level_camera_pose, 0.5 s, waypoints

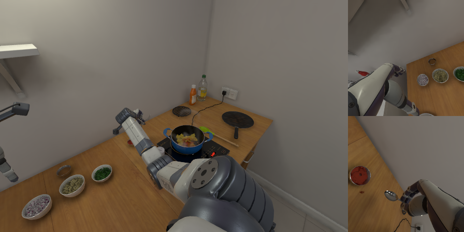R -199 528 731, 52 75 39, -53 -7 84, 2, tips 15 39 125, 24 55 125, 6 55 126, -11 43 57, -22 41 52. L -468 332 244, 0 100 0, 89 0 -45, 96, tips 15 12 123, 21 -106 124, 4 -106 125, -13 -107 122, -28 -104 102. Base. Head -63 33. Camera 1499, 0 55 84, 100 0 0
R450632433552575539447493584002t500500500i500500500m500500500r500500500l500500500 L383583311500600500589500455096t500500500i500500500m500500500r500500500l500500500 B500500500 E500500

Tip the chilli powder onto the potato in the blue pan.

R438652436544583535447492585000t500510497i499496498m499494497l501500500
